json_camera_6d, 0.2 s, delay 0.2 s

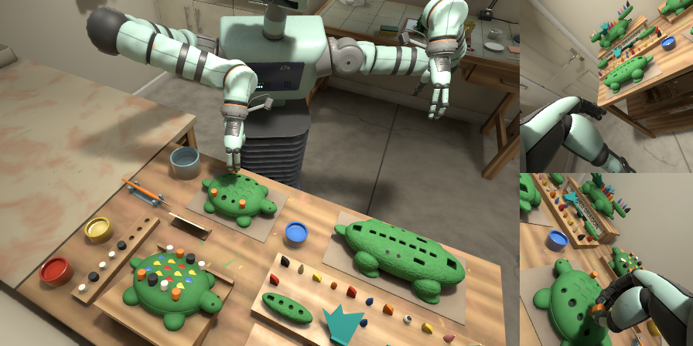R -60 -22 726, -3 72 70, -16 68 -71, 7, tips 13 28 104, 20 48 105, 5 48 105. L 420 -177 740, -2 67 75, -7 -74 66, 81, tips 13 10 103, 18 -89 104, 3 -90 105. Base. Camera 632, 2 -67 -74
{"right": {"position": [-0.060, -0.022, 0.726], "rotation": [0.986, 0.137, -0.096, -0.164, 0.683, -0.712], "gripper": 0.007, "thumb": [0.013, 0.028, 0.104], "index": [0.020, 0.048, 0.105], "middle": [0.005, 0.048, 0.105]}, "left": {"position": [0.420, -0.177, 0.740], "rotation": [-0.997, 0.045, -0.060, -0.074, -0.745, 0.663], "gripper": 0.081, "thumb": [0.013, 0.010, 0.103], "index": [0.018, -0.089, 0.104], "middle": [0.003, -0.090, 0.105]}, "base": [0.000, 0.000, 0.000]}

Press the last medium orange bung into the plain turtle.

{"right": {"position": [-0.054, -0.025, 0.728], "rotation": [0.982, 0.152, -0.114, -0.187, 0.680, -0.709], "gripper": 0.000, "thumb": [0.014, 0.040, 0.100], "index": [0.019, 0.043, 0.103], "middle": [0.005, 0.042, 0.102]}, "left": {"position": [0.419, -0.177, 0.740], "rotation": [-0.997, 0.044, -0.060, -0.073, -0.745, 0.663], "gripper": 0.081, "thumb": [0.013, 0.010, 0.103], "index": [0.018, -0.089, 0.104], "middle": [0.003, -0.090, 0.105]}, "base": [0.000, 0.000, 0.000]}
